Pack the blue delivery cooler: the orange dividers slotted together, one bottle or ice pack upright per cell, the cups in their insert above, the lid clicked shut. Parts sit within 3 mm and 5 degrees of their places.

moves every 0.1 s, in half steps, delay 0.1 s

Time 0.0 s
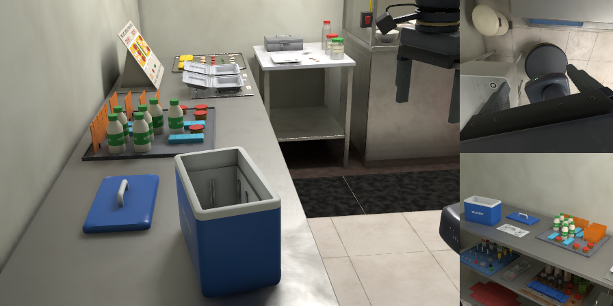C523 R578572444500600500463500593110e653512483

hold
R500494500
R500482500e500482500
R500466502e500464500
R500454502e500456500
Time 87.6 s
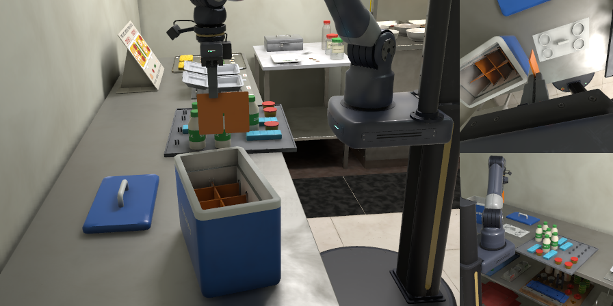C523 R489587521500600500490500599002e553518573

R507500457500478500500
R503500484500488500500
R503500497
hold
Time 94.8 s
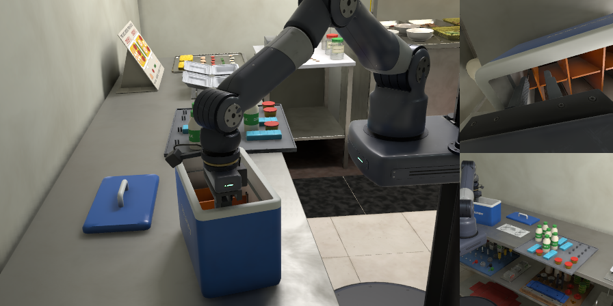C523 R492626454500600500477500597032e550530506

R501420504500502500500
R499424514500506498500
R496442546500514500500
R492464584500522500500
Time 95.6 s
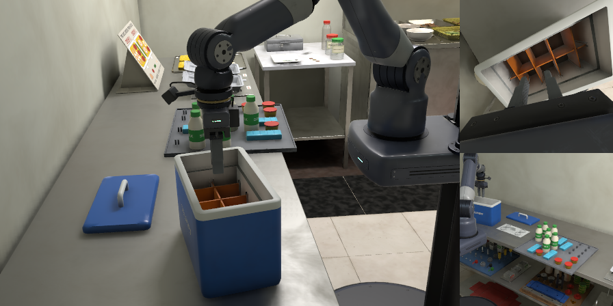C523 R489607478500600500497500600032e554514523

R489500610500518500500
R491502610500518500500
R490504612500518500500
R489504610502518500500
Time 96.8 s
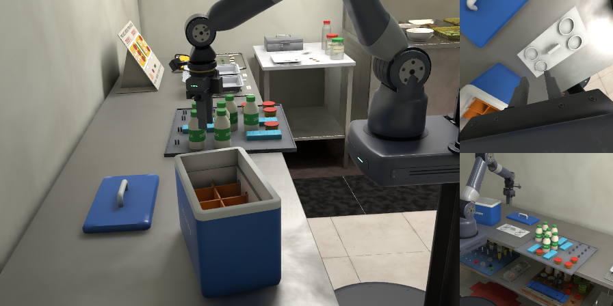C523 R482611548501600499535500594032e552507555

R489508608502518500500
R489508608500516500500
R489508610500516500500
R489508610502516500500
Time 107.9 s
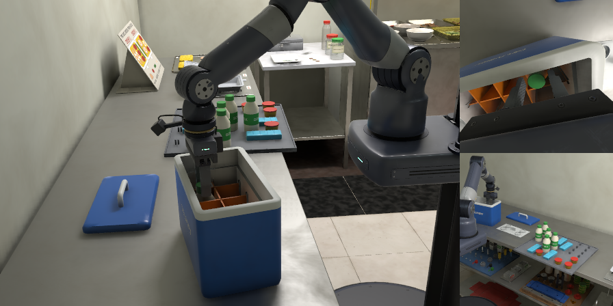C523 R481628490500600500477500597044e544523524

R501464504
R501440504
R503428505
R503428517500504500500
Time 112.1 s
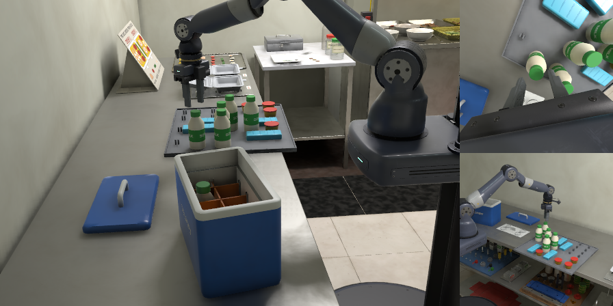C523 R470624625501600500569500572044e538530591

R502534498
R502518500
R502506500
hold
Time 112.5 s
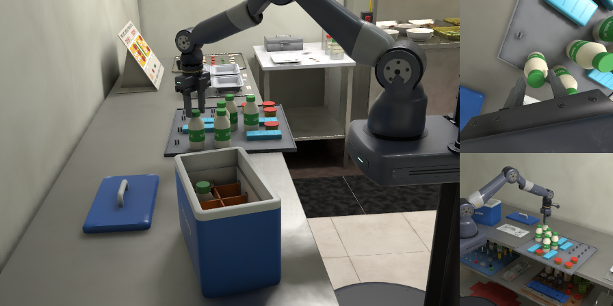C523 R470631624501600500569500572044e537532591

hold
R502498498500500502483
hold
hold
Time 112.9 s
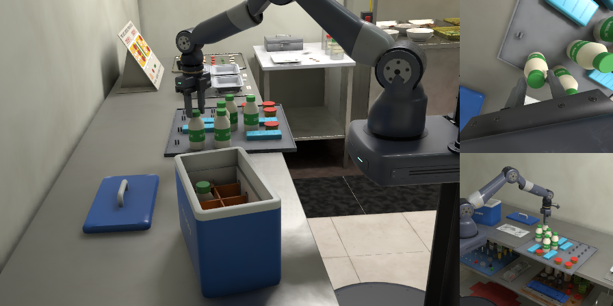C523 R471631624500600500569500572032e537531591

hold
R502494500
R503468497500498500500
R502438490500494500496
R504416470500490500500
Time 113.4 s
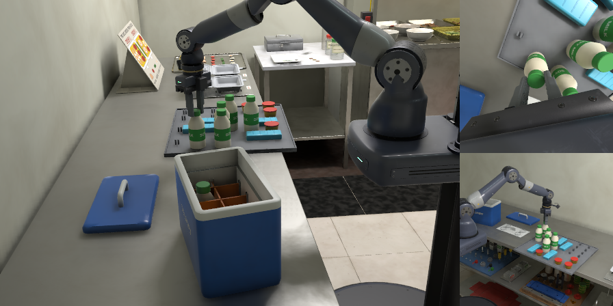C523 R471627624500600500569500573031e539528590

R507410448500486500500
R510416426500482500500
R511428412500480500500
R510440404500480500500
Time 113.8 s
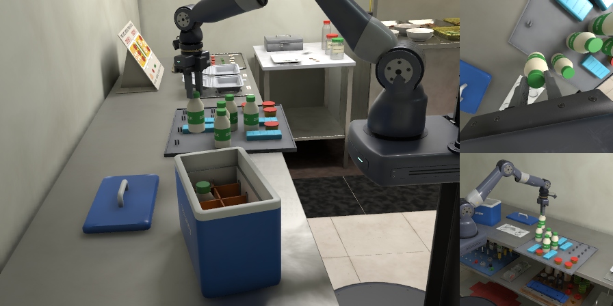C523 R472609612500600500560500580031e545517581

R511446400500482500500
R512452398500482500500
R512458398500482500500
R512464396500482500500
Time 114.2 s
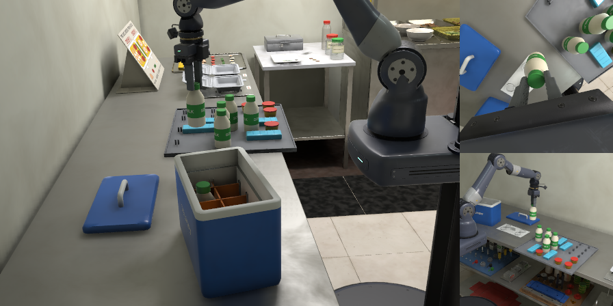C523 R474599590500600500548500588031e551509570

R512466394498482500500
R514468395498482500500
R513470392500482500500
R513472392500482500500
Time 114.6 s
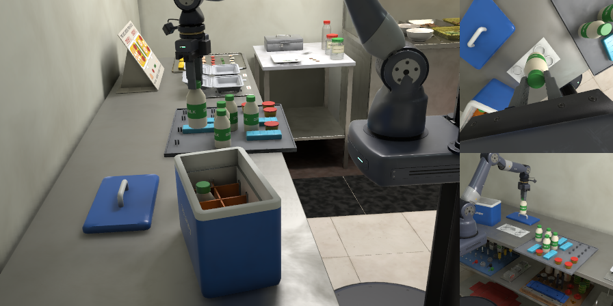C523 R476592568501600500536500593031e556504560

R513474392498482502500
R512476394498484502500
R513478392500482500500
R511478392500482500500
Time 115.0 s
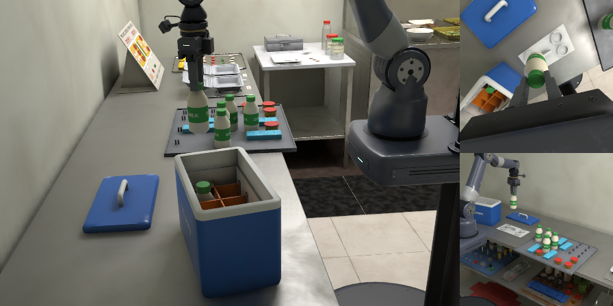C523 R478587544500600500523500597031e559503551

R511478392498482500500
R513478392498482500500
R513478392500482500500
R513482392500482500500
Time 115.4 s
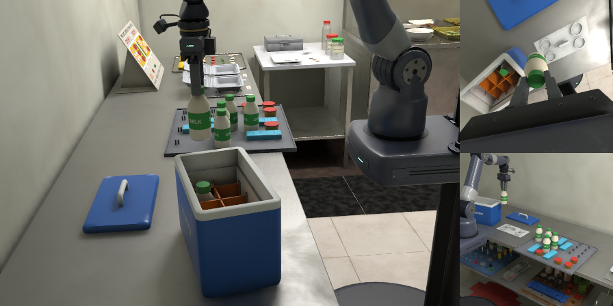C523 R480583520500600500510500600031e559504542

R513484392498480500500
R512484394498480502500
R512486394500480502500
R513490392500478500500
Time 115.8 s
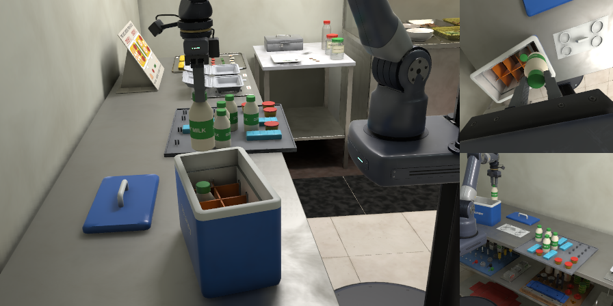C523 R483580497500600500495500600031e557508532

R512498396500478500500
R511510419498480500500
R507518446498482500500
R505512477
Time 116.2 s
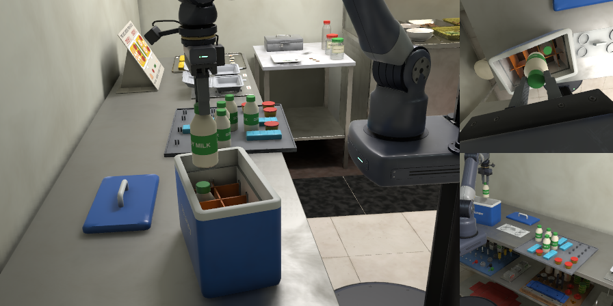C523 R485581476501600500480500598031e554514523

hold
hold
R502498502
R502504502
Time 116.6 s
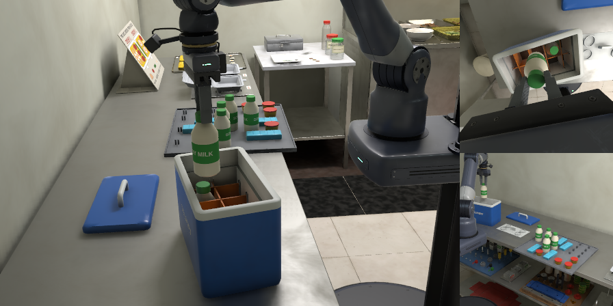C523 R485582475501600500477500597031e554514522

R503526505500500502500
R502552509
R503574507
R501584504
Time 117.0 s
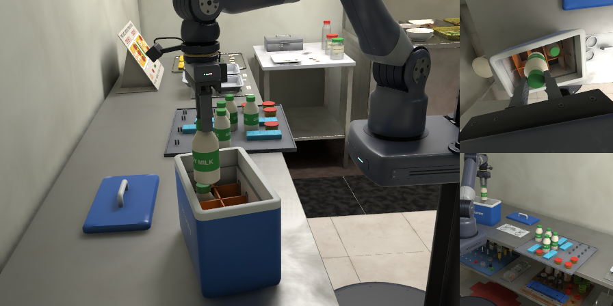C523 R485591475500600500477500597031e553515522

R502586502
R502586502
R503588503
R503586503
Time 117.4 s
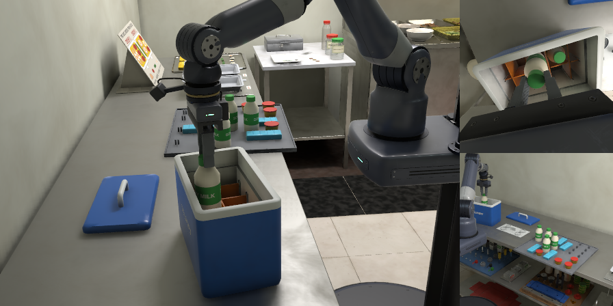C523 R485610475500600500477500597031e549520519

R502570500
R502552500
R503538503
R503528503
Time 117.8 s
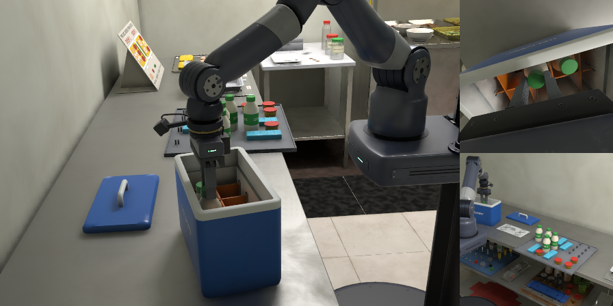C523 R485625475500600500477500597031e546525517

R502514502
R502502502
hold
hold
hold
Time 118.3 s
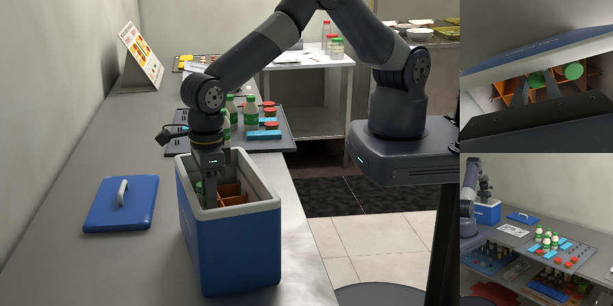C523 R485628475500600500477500597031e546526516

hold
R501496504
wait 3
R502498502500500500513
hold
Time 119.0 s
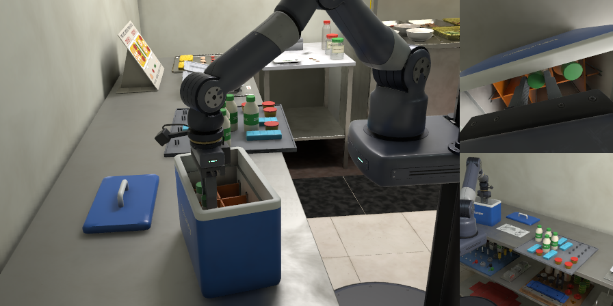C523 R485628476500600500477500597031e545526517

hold
hold
R504484501
R503460503
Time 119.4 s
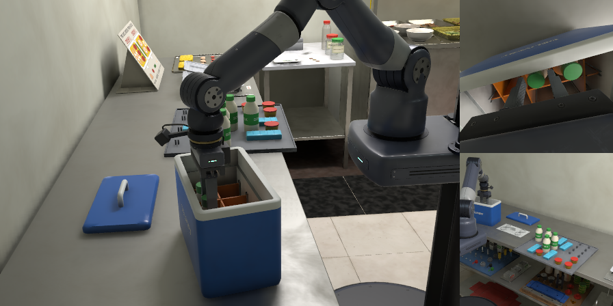C523 R485627476500600500477500597044e546525517

R502438502
R502428502
R503430517500506500500
R503442544500516500500
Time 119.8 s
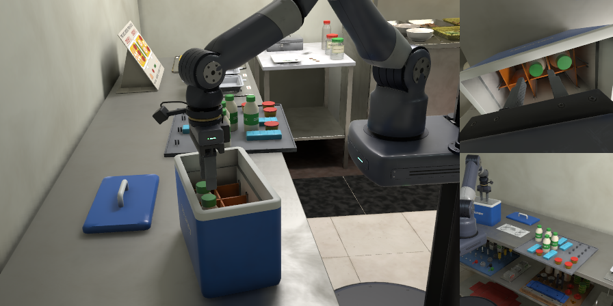C523 R485613477500600500479500598044e550519520

R503460574500524500500
R504476595500526500500
R506490606500526500500
R505496610500526500500
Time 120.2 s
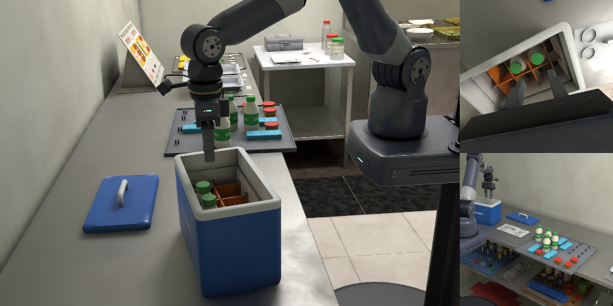C523 R486608495500600500497500600044e553511530

R505500610500524500500
R505502610500522500500
R506504608500522500500
R505506610500522500500
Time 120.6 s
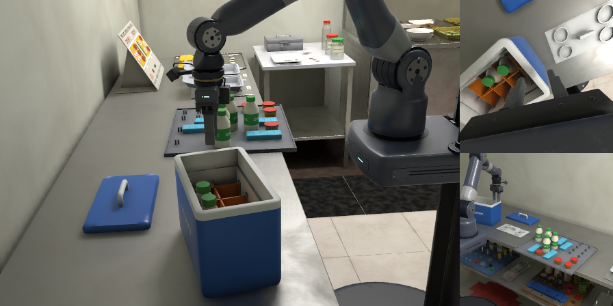C523 R487608518500600499514501599044e556506541

R505506610502522498500
R505506610502522498500
R505508610500522500500
R506508608500520500500
